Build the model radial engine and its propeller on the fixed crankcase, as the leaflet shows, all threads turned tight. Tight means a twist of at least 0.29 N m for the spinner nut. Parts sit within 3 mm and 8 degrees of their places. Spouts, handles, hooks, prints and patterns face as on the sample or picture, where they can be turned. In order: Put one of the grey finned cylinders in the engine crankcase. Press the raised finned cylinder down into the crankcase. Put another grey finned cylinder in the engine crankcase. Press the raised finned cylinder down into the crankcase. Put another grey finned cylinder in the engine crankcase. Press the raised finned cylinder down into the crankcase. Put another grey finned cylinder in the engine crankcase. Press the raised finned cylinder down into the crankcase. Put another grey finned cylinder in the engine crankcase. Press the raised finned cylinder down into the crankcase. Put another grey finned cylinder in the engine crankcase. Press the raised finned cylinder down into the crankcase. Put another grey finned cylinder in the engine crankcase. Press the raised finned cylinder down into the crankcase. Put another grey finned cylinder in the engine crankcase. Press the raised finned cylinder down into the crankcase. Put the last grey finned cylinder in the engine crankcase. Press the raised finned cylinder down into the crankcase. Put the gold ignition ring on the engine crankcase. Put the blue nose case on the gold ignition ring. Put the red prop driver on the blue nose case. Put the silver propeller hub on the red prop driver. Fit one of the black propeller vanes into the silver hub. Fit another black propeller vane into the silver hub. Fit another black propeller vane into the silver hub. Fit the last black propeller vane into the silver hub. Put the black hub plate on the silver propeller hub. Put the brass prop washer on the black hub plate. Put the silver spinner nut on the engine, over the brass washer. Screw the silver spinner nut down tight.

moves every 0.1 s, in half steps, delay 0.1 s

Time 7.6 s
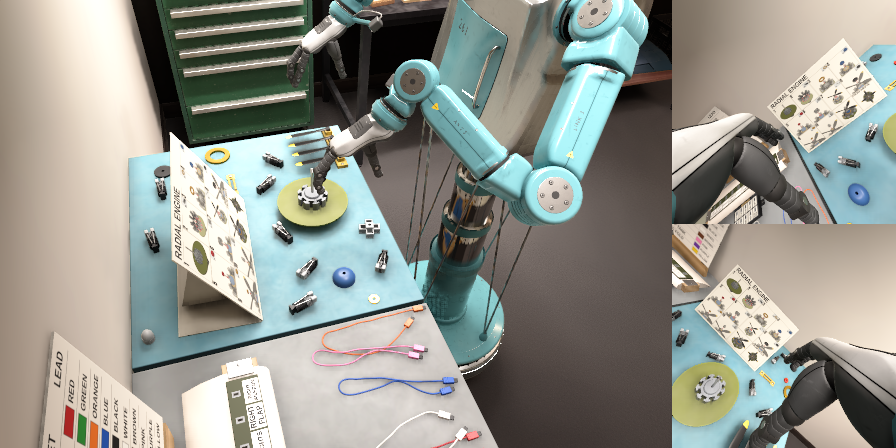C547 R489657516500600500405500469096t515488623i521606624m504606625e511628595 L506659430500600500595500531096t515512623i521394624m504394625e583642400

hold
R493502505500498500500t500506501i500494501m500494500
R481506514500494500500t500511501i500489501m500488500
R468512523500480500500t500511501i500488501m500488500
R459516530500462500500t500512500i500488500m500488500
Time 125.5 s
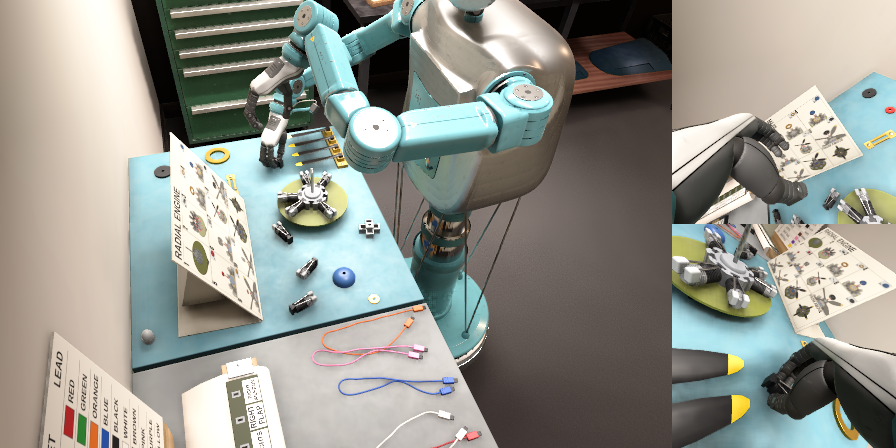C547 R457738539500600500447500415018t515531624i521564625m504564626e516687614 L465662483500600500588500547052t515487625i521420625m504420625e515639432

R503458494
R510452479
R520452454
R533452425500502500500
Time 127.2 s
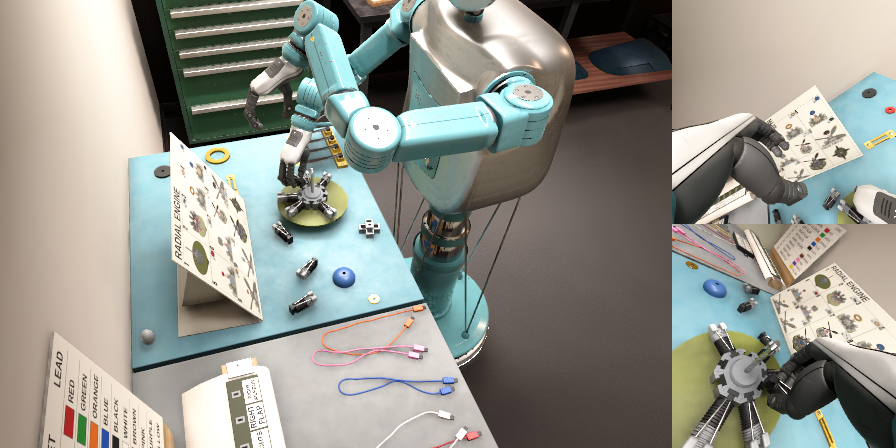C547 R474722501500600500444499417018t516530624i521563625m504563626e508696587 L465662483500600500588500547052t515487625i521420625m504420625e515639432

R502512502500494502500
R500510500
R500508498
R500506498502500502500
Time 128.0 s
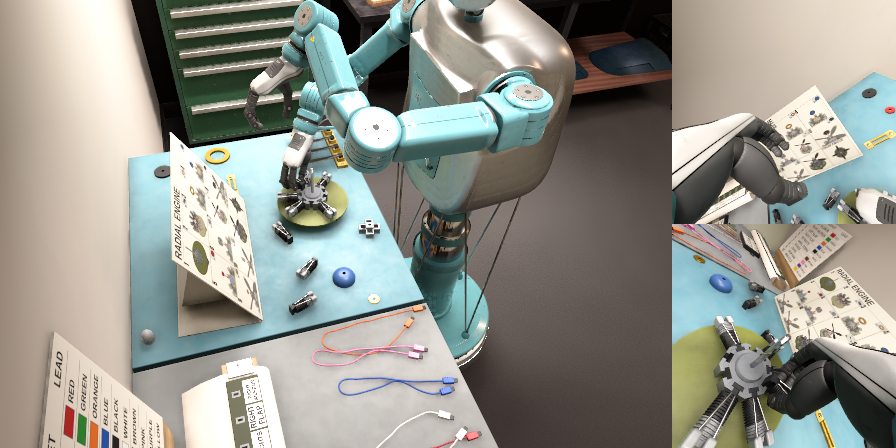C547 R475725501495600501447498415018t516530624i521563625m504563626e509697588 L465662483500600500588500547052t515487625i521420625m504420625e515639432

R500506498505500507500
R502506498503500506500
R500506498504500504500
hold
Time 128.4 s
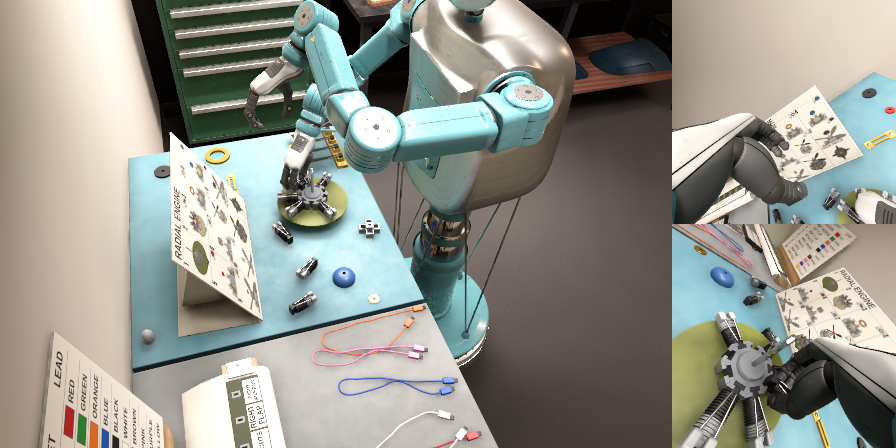C547 R475725501490599504447498415018t516530624i521563625m504563626e510697587 L465662483500600500588500547052t515487625i521420625m504420625e515639432

R500504500
hold
hold
Rt500513496i500492498m500495498
R500502500t499500500i500499500m500499500
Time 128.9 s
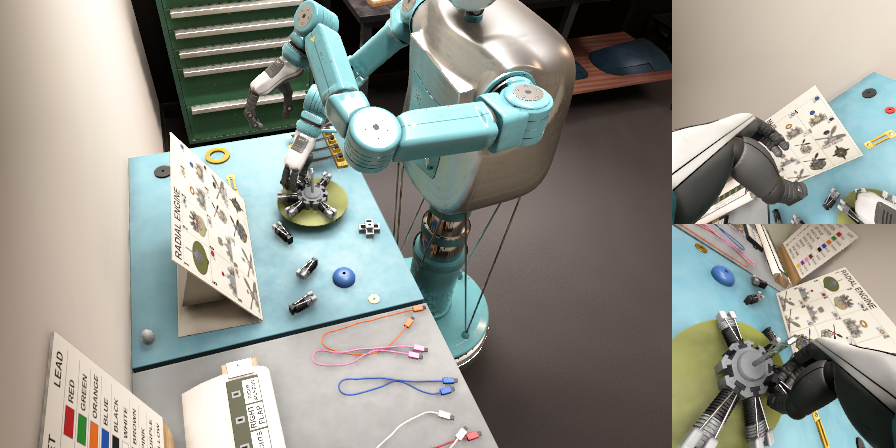C547 R475726501490599505448499415018t516530624i521563625m504563626e509697587 L465662483500600500588500547052t515487625i521420625m504420625e515639432

Rt500499500i500501500m500501500
Rt500499500i500502500m500502500
Rt500499500i500502500m500502500
Rt500498500i500502500m500503500
Rt500491500i500508500m500509500
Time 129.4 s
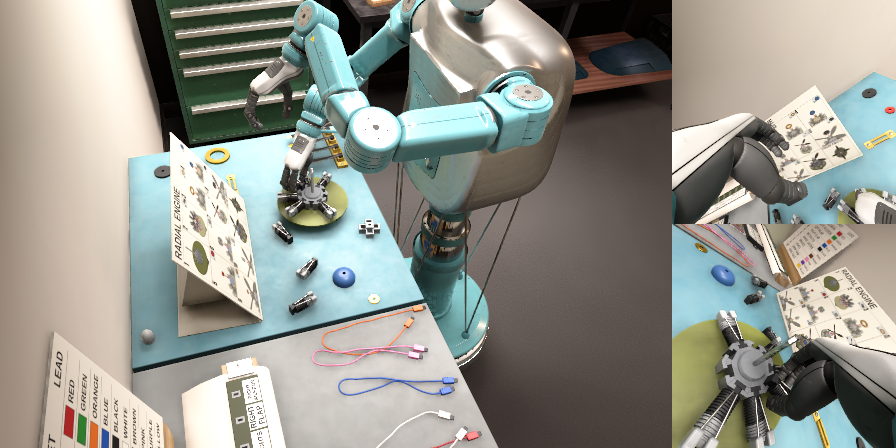C547 R475726501490599505448499415023t515528624i521566625m504565626e510697587 L465662483500600500588500547052t515487625i521420625m504420625e515639432

Rt500487500i500514500m500513499
Rt500488500i500515500m500512499
Rt500489500i501516501
Rt501492500i501515501
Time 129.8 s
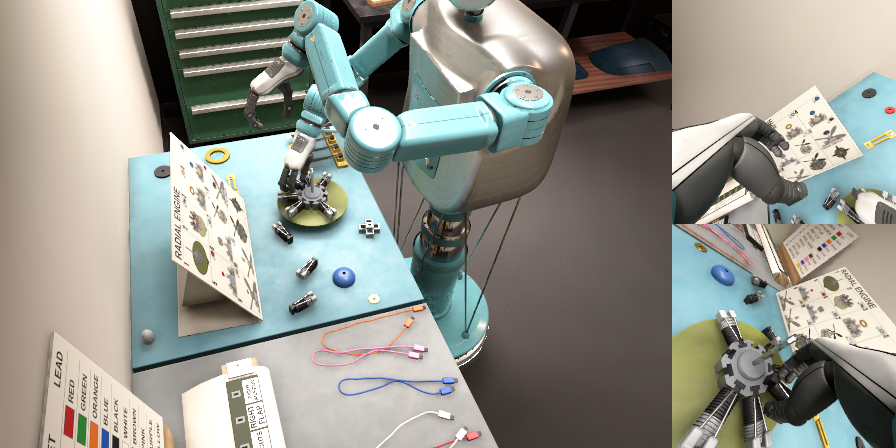C547 R475726501490599505447499415042t515518624i520573625m504577625e509697587 L465662483500600500588500547052t515487625i521420625m504420625e515639432

Rt501492500i501515500
Ri501516500
Ri502517500
Rt502494500i502517500
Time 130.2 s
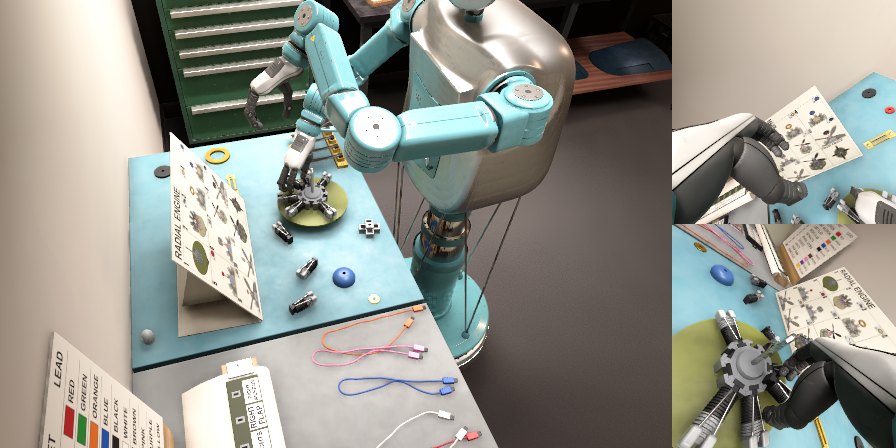C547 R474725502490599505447499415050t514514624i520577625m504580625e509697587 L465662483500600500588500547052t515487625i521420625m504420625e515639432

Ri502517500
Ri502518500
Rt503495500
R503504494t503496500i503518500
Ri503519500
R503494494
R503476494t501499501i503519499
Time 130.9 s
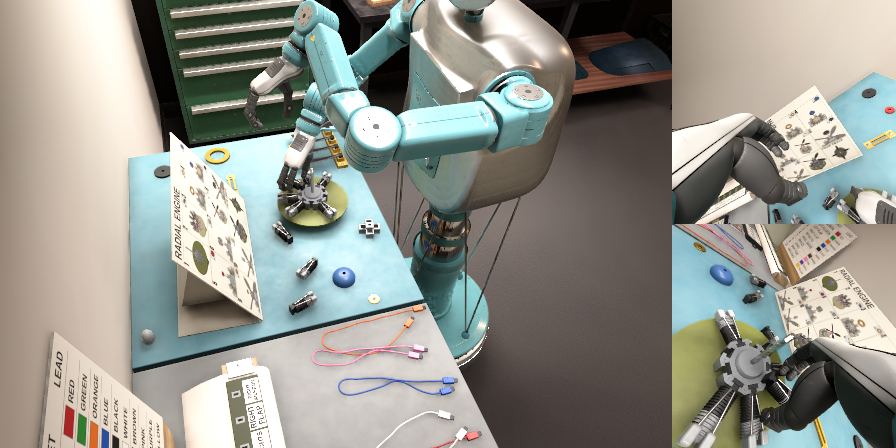C547 R474725502490599505447499415055t516510624i521579625m504580625e509697587 L465662483500600500588500547052t515487625i521420625m504420625e515639432

R499464492498500498500t499503501i501500500
R499464490494502495500t498504500i498487500
R496476482489502491500i498485501
R493490471485504487500
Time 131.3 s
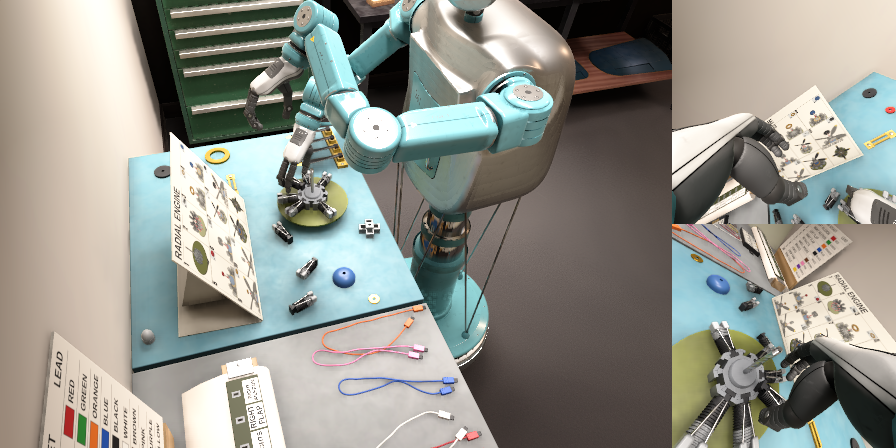C547 R475719500492600503447498415059t516511625i523590625m504580625e507696586 L465662483500600500588500547052t515487625i521420625m504420625e515639432

R491502467483504484500t500501500
R493506469483504486500i500498500
R496512480487502491500
R499518488
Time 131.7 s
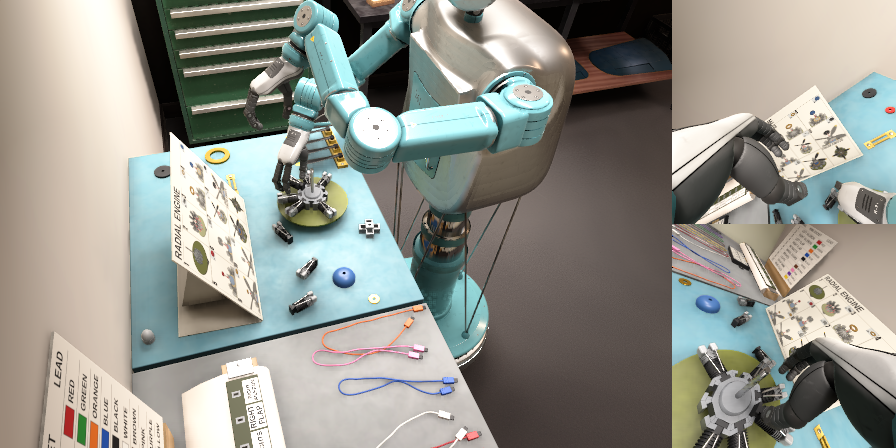C547 R473718493502600492444494417053t515513624i521581626m504580625e507697582 L464662483500600500588500547052t515487625i521420625m504420625e515639432

R500524496
R500526498
R500528500
Rt501503500
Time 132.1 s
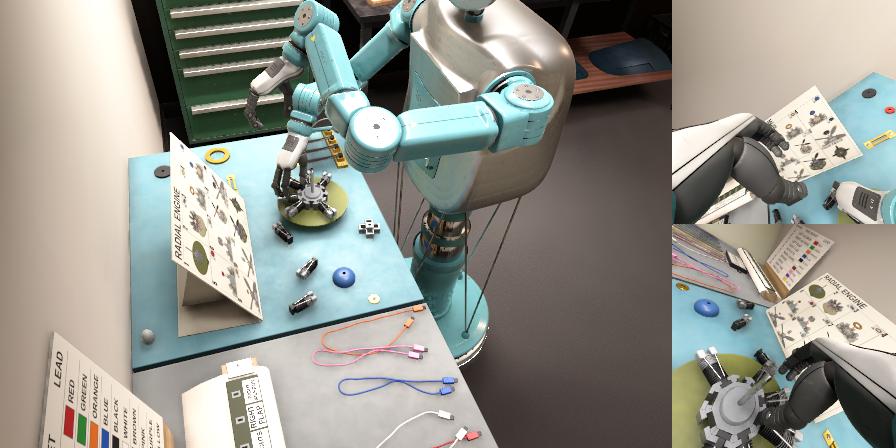C547 R473721492504599489444493417054t514511624i521580626m504580625e509698582 L465662483500600500588500547052t515487625i521420625m504420625e515639432

R502514500
R502510500t501504500
hold
R502510500
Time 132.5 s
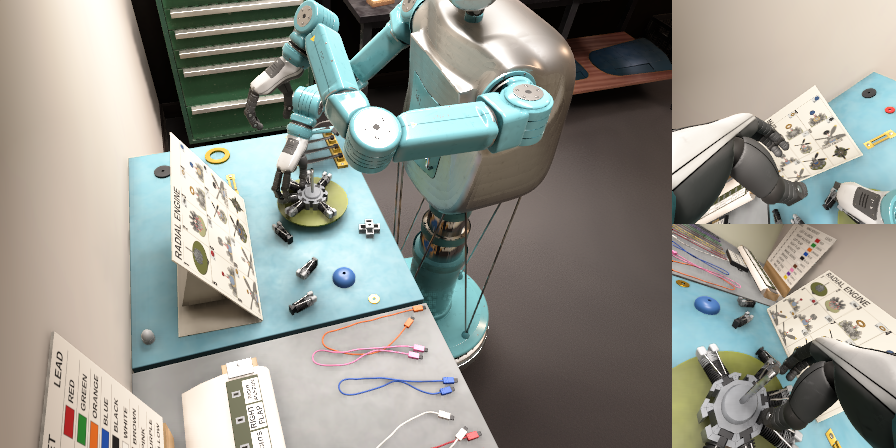C547 R473723492504599490444494417054t514512624i521580626m504580625e509698581 L465662483500600500588500547052t515487625i521420625m504420625e515639432

R502516500t501504500
R502522500t502505500
R502526502
R502526502
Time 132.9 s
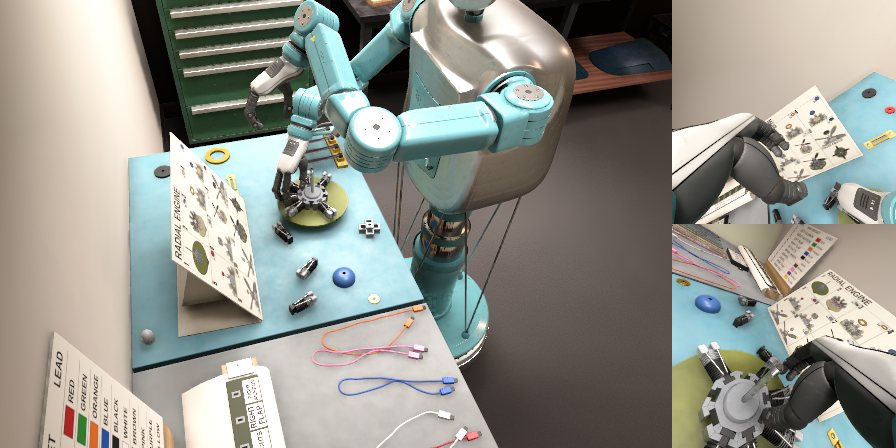C547 R474724491504599490444493417053t514512624i521580626m504580625e510698582 L465662483500600500588500547052t515487625i521420625m504420625e515639432

Rt502505501
hold
hold
R502508502 L498482500t500494500i500506500m500506500e500478500
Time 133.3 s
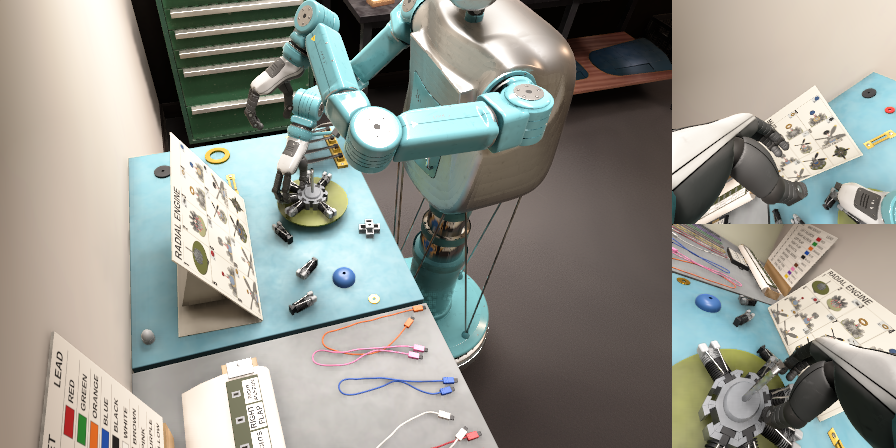C547 R473725492504599490444494417052t515513625i521580626m504580625e510698582 L465662483500600500588500547052t515487625i521420625m504420625e515639432

R499492508 L498470498t500489500i500511500m500510500e502458496
R494476526498498502500 L499488494t500490499i500506500m500503500e505466488
R487466549500492502500t500499500 L501522488t499500500i500501500m500501500e508484479
R479470572502480502500t499497499 L502562482502496498500t500498500i500502500m500503500e511498469
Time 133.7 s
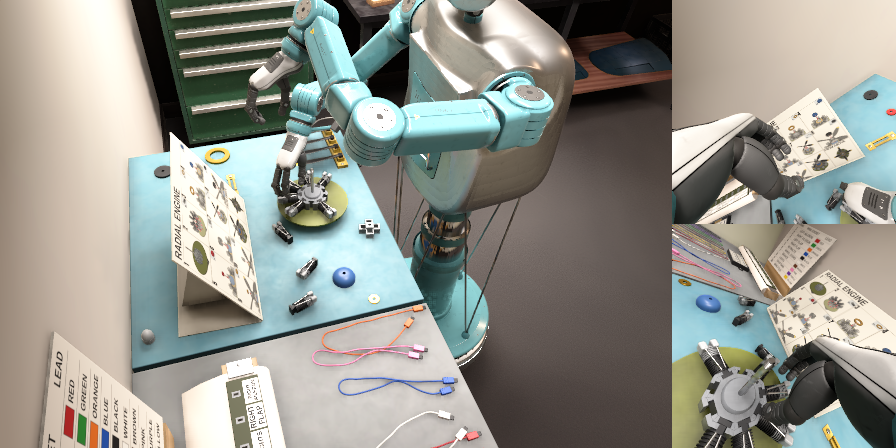C547 R473721495504599490445494417048t516517625i521580626m504580625e509698584 L465660482500600500588500547035t516477624i521428625m504427625e515634431

R474478588504468502500 L500594474503494494500t501489498i500509499m500506499e514506463
R473484598506458503500 L501614470505490492500t500499500i500502500m500502500e511530467
R472486600508454505500 L503620468507486491500t500493499i500505499m500503499e508552475
R471488598508454505500t500499500 L503622468507484489500t499504501i500498500m500500501e510564479
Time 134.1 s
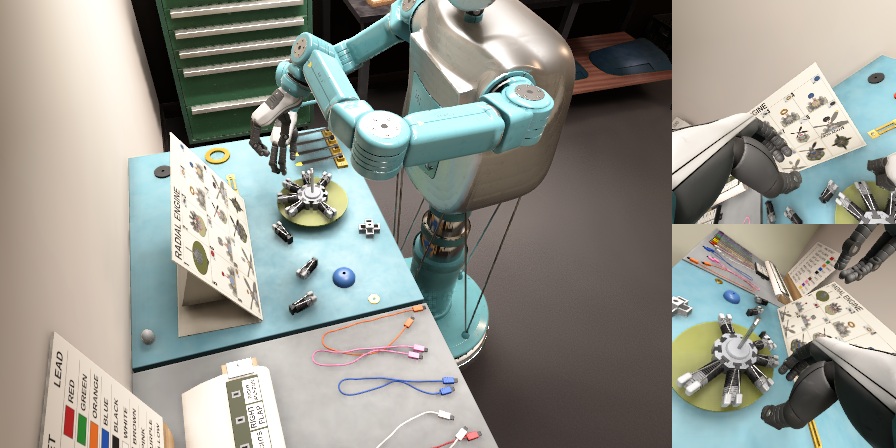C547 R467717514503600494468496405051t515514624i521580626m504580625e506689599 L465680477504600502585495552027t516473624i521432625m504430625e518636424

R473492598508456505500 L501620468507484489500e512566483
R475492594506464505500 L501622470509486489500e513566487
R478494586504472502500 L501620470509486491500e515564489
R482496565502484502500 L503614472507488493500m500500499e519566494
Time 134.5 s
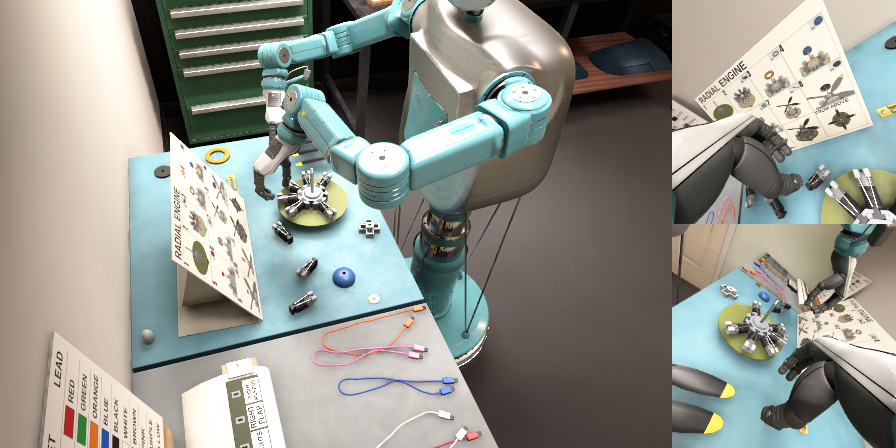C547 R462715535500600499496499400052t515513624i521580626m504580625e506680610 L466706470512599509578485561030t515476624i521431625m504430626e520649420

R488498545 L502604476504492496500e518562498
R494500524 L502580482502496498500
L501554488500498500500
L499526494
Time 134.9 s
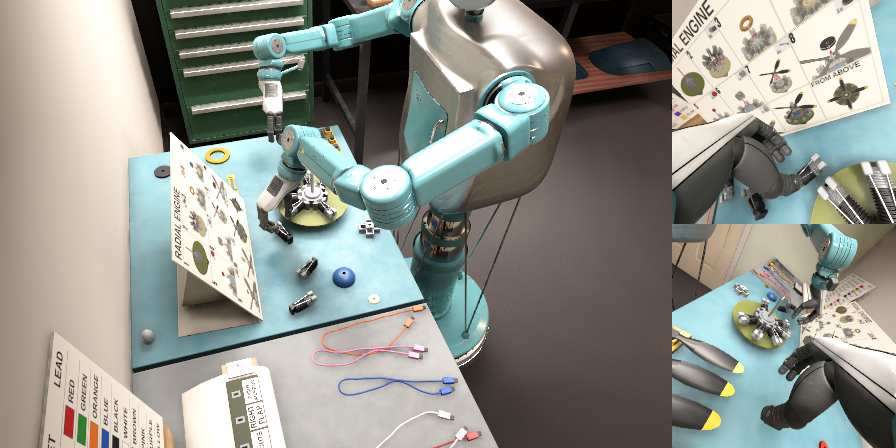C547 R459714543500600500501500400052t515513624i521580626m504580625e508677615 L466725466515598513574481564030t515476624i521431625m504431625e524662419

hold
hold
hold
hold
L502514504
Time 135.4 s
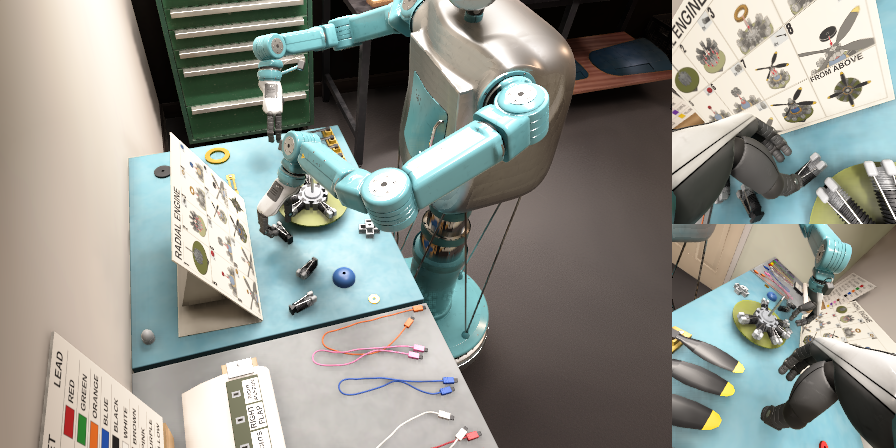C547 R459714543500600500501500400052t515513624i521580626m504580625e508677615 L466727465514598512574481564030t515476624i521431625m504431625e524663419

L503528506
L505540507
L506542505
L506536505
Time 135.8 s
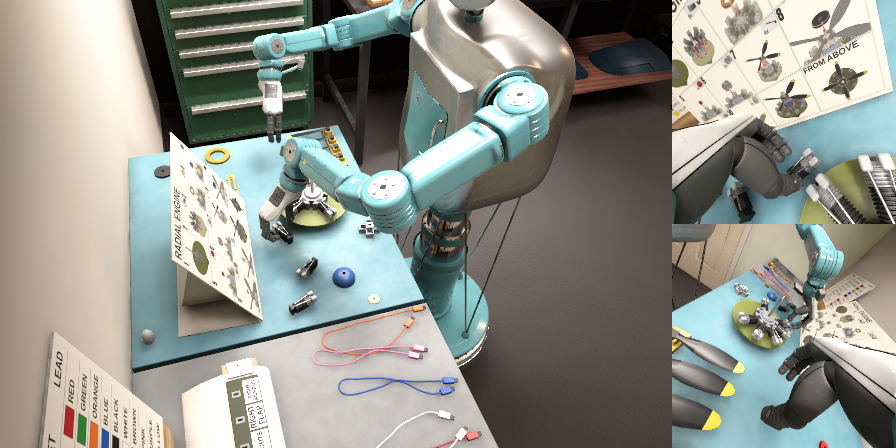C547 R459714543500600500501500400052t515513624i521580626m504580625e507677615 L467734466515598512574481565030t515476624i521431625m504431625e525666421

L504526504
L502512502
hold
hold
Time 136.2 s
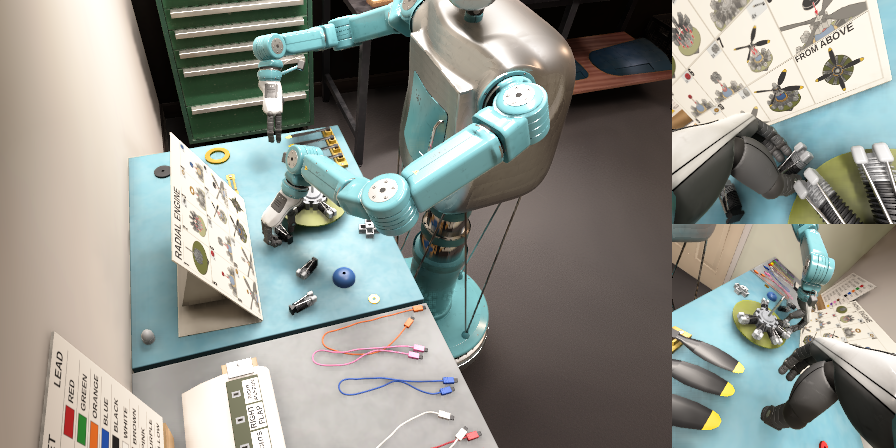C547 R459714543500600500501500400052t515513624i521580626m504580625e507677615 L467738467514598512574481564030t515476624i521431625m504431625e525669422

hold
Lt500494500i500503501m500504501
hold
Li500504500m500505500
Lt500495500i500506500m500506500
Lt500501500i500504500m500501500
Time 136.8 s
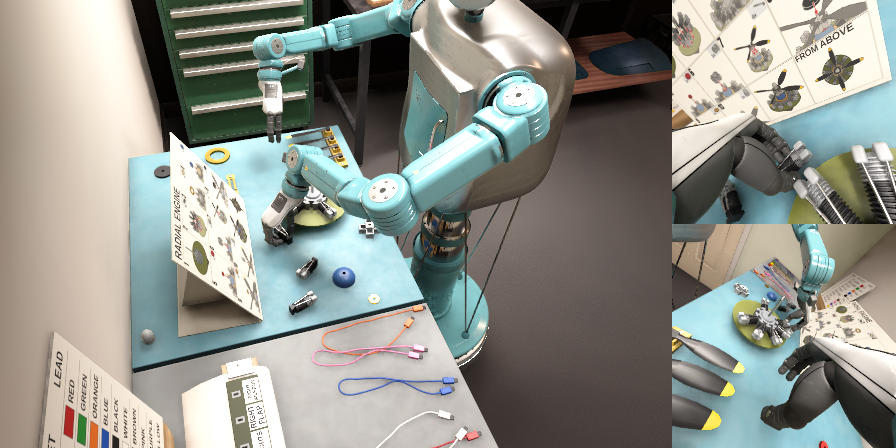C547 R459714543500600500501500400052t515513624i521580626m504580625e507677615 L468738467514598512574481564023t515472625i521433626m504434626e525669422

Lt501490497i500506498m500503498
Lt502480493i500511496m500506497
Lt503472490i499515494m500509496
L498492498i499516494
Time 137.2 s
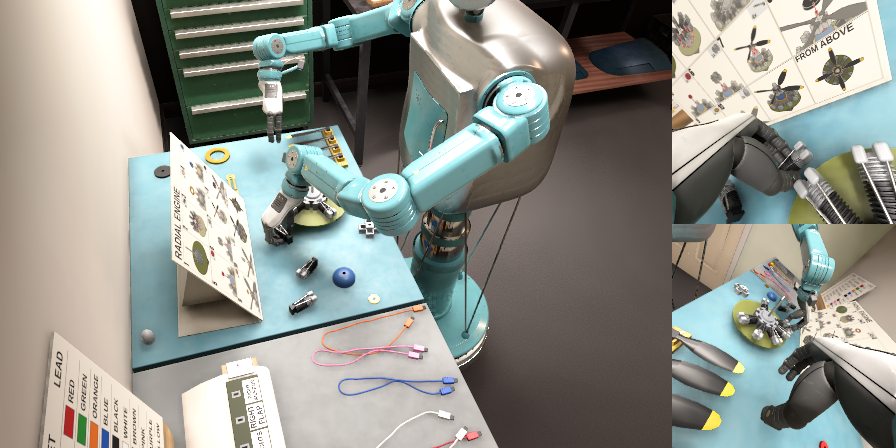C547 R459714543500600500501500400052t515513624i521580626m504580625e507677615 L468738467514598512574481564020t515470624i521436625m504435625e525669422

L496474496i499517494m500510496
L499454494e495472485
L509440493500504500500e496464476
L529434491500516500500
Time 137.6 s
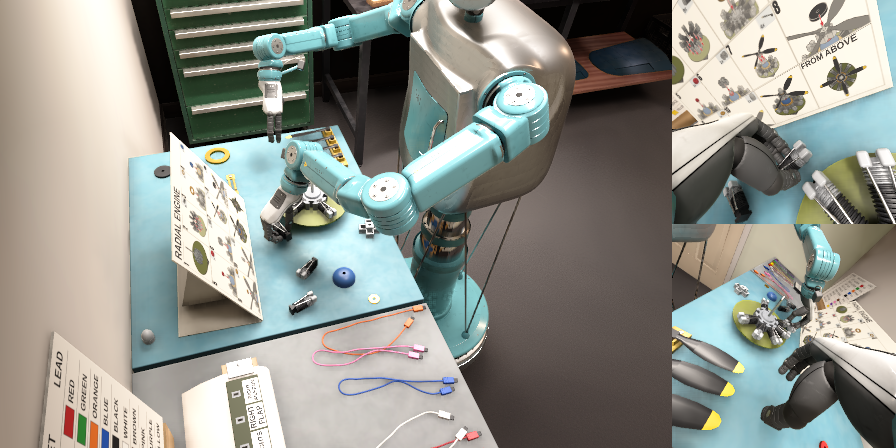C547 R459714543500600500501500400052t515513624i521580626m504580625e507677615 L467733466514598512574481564018t515469624i521436625m504436625e525666421

L556434485500536500500
L574444483500556500500
L580458486500570498500
L581472496500578498500e553470433
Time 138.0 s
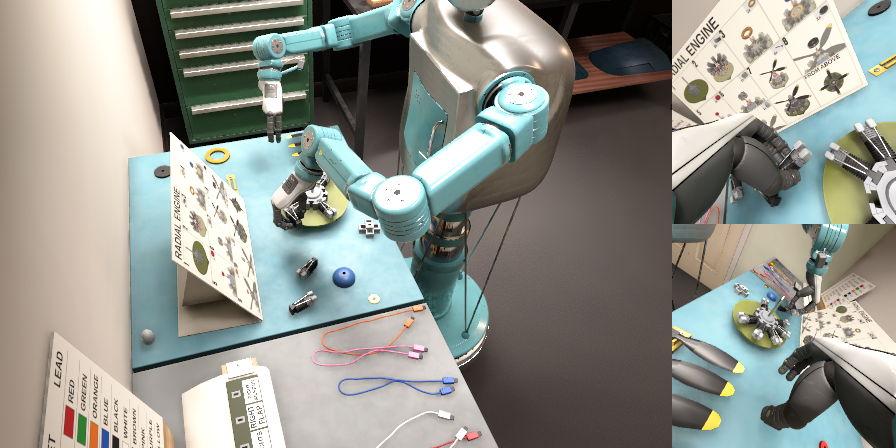C547 R459714543500600500501500400052t515513624i521580626m504580625e507677615 L478719463516598509588482545018t515469624i521436625m504436625e530659408

L582480508500580498500e549472444
L580486524500580498500e538480461
L574494541500580498500e520488480
L557502560500580498500e496494502
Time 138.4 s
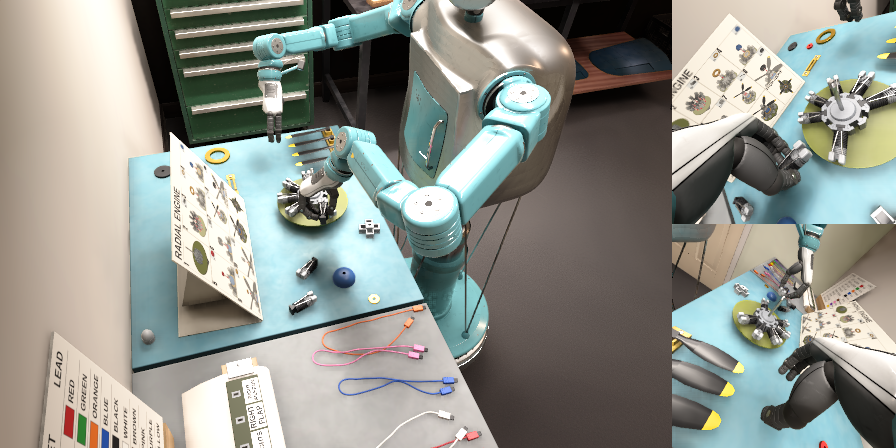C547 R459714543500600500501500400052t515513624i521580626m504580625e508677615 L495714464518598498598482490018t515469624i521436625m504436625e540654396

L535508576500580498500e472496521
L516510586500580498500e454500540
L500514588500578500500e445498555
L485518589502568500500
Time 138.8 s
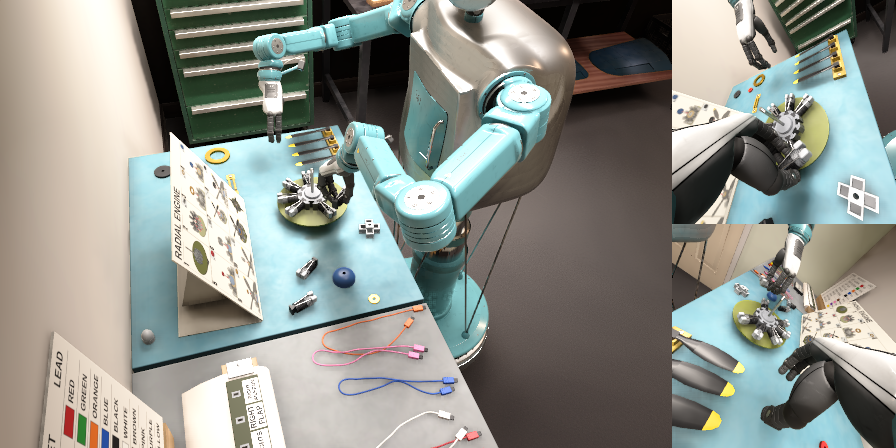C547 R459714543500600500501500400052t515513624i521580626m504580625e507677615 L503716479515598487575481437018t515469624i521436625m504436625e535653400

L476520588502552500500
L473522576500534500500t501475491
L479524554500516500500
L487520529
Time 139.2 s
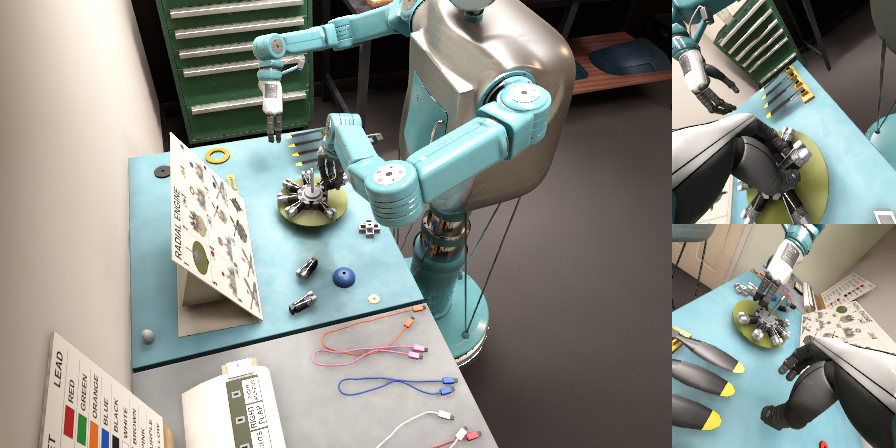C547 R459714543500600500501500400052t515513624i521580626m504580625e507677615 L499720497509598483545481413018t515469624i521436625m504436625e524654415

hold
L498502502
L500500500
hold
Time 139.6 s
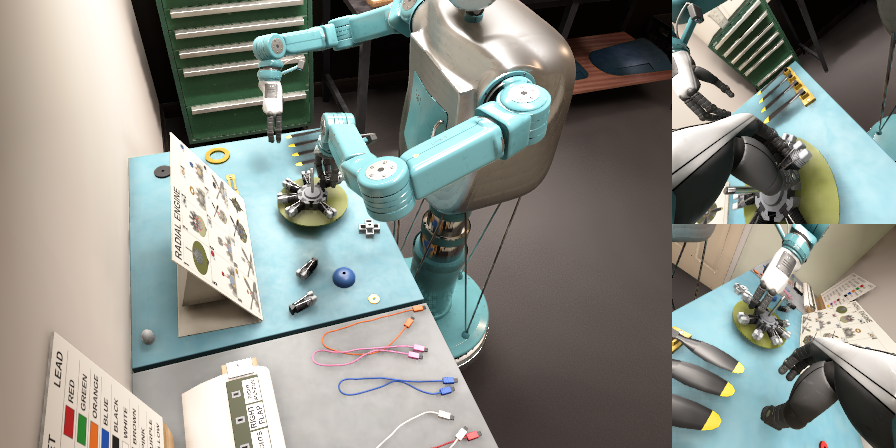C547 R459714543500600500501500400052t515513624i521580626m504580625e507677615 L497722501509598483543481412018t514469624i521436625m504436625e522656419

hold
L502502498504502502500
L502502498508502503500
L504504498510500503500
L504504498508500503500
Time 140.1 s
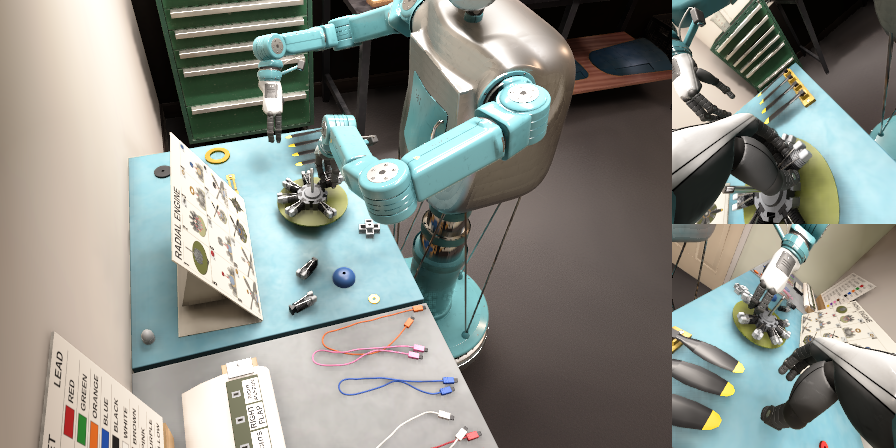C547 R459714543500600500501500400052t515513624i521580626m504580625e507677615 L497723501507599485543484411018t514469624i521436625m504436625e523657418

L502506498506500503500
L500508500
L500508500502500500500
L500506502502500498500
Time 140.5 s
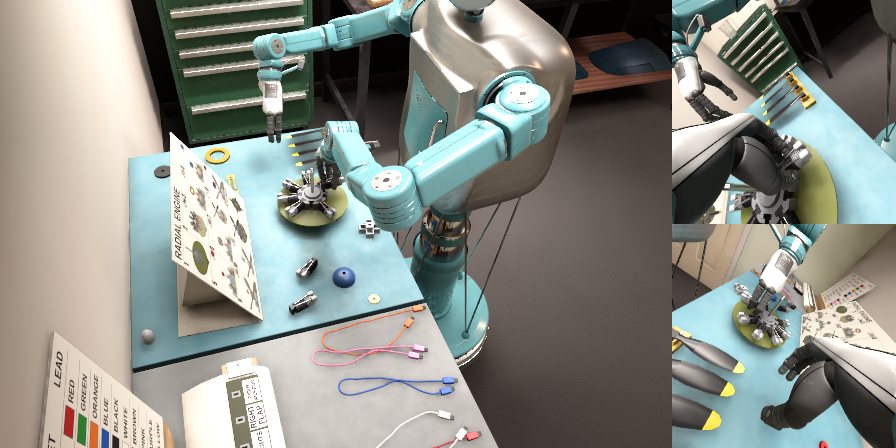C547 R459714543500600500501500400052t515513624i521580626m504580625e507677615 L498724501506599490543489411018t514469624i521436625m504436625e525659415

L500504498503500494500
L500502496503500494500
L498504496505500492500
L498504500505500492500
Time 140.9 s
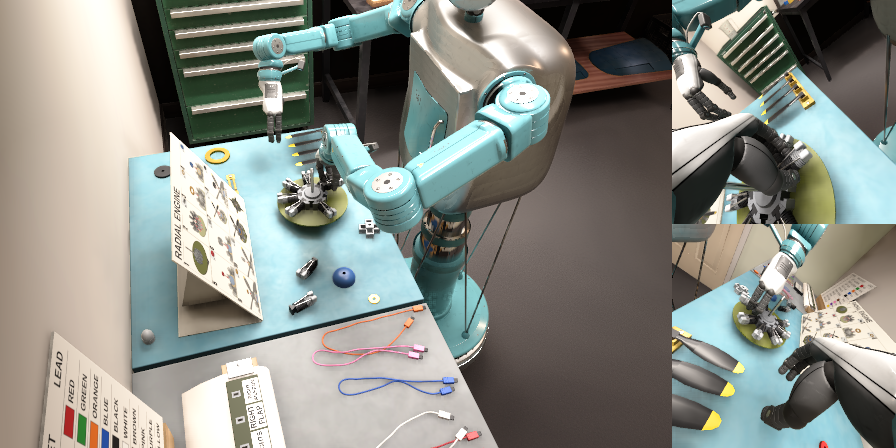C547 R459714543500600500501500400052t515513624i521580626m504580625e507677615 L498725500508599492543489410018t514469624i521436625m504436625e525659415

L498506500503500492500
L498506500503500492500
hold
L498504500
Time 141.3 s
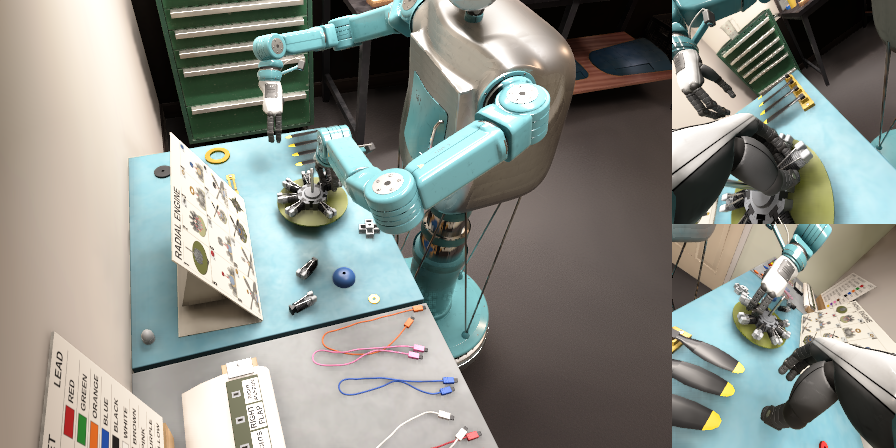C547 R459714543500600500501500400052t515513624i521580626m504580625e507677615 L498725500514599494542489410018t515469624i521436625m504436625e526660415

hold
hold
Lt501487496i500509497m501504498
L500502500t499500500i500501500m500501500
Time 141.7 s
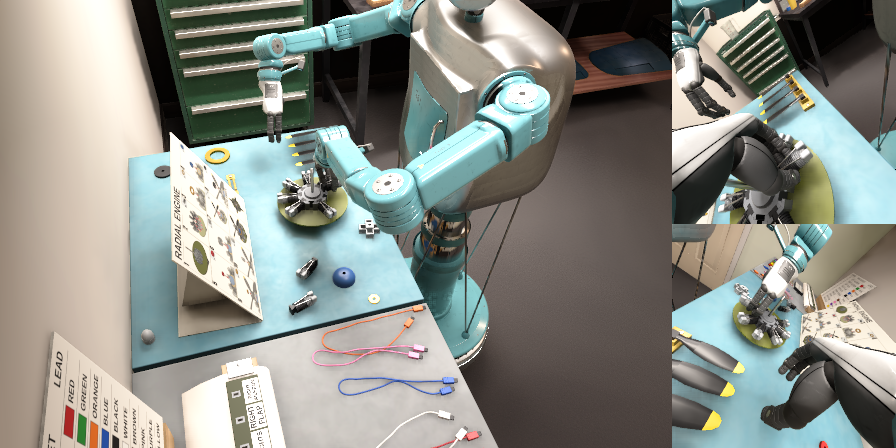C547 R459714543500600500501500400052t515513624i521580626m504580625e507677615 L498725500514599495542489410018t515470624i521436625m504436625e526660415

Lt500501500i500499500m500499500
Lt500501500i500498500m500498500
Lt500501500i500498500m500497500
Lt500502500i500497500m500497500
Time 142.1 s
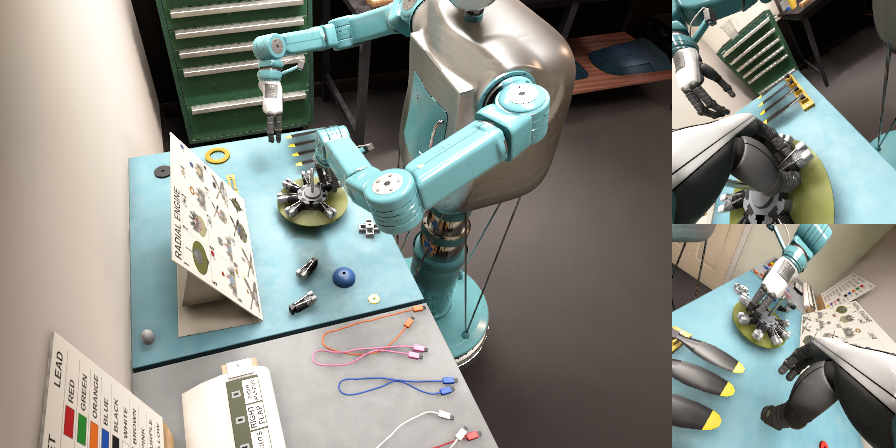C547 R459714543500600500501500400052t515513624i521580626m504580625e507677615 L498725500514599495542489410022t515472624i521434625m504435625e526660415

Lt500509500i500492500m500490501
Lt500513500i500487500m500483501
Lt500512500m500479501
Lm500480501
